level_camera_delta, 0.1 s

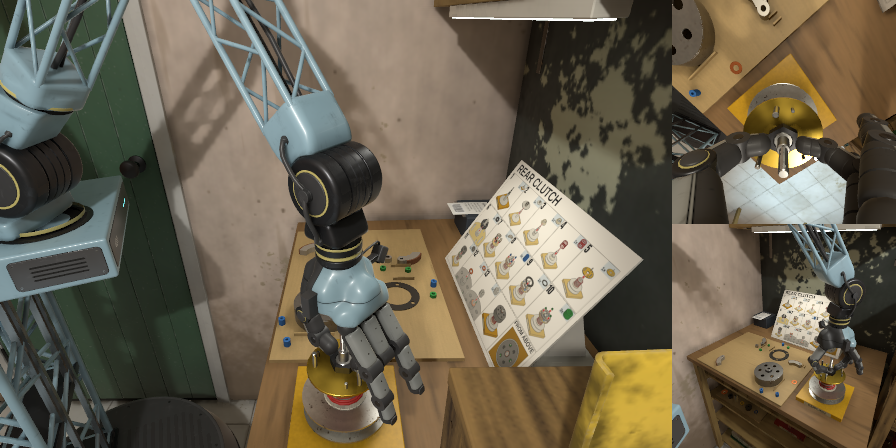R -3 447 434, 1 100 0, 74 -1 -68, 29, tips 0 -28 158, 30 102 173, 0 24 160, -30 100 174. Camera 570, -2 46 89, 100 4 0

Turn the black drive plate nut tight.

R499502500501554500485t500507497i500500499m500488496r500496502
